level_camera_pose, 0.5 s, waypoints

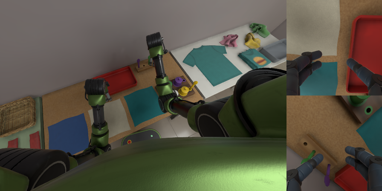R 76 616 564, 0 100 -1, -25 -1 -97, 44, tips 0 -31 145, 12 30 147, -12 30 147. L -238 643 302, 0 100 0, -34 0 94, 50, tips 0 34 146, 12 -33 146, -12 -33 146. Base. Camera 795, 0 91 42, 100 0 0
R519654391500600499475499403044t500500500i500500500m500500500 L441661326500600500466500594050t500500500i500500500m500500500 B500500500

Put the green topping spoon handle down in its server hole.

R515656416500600500485500401042t500501500i500499500
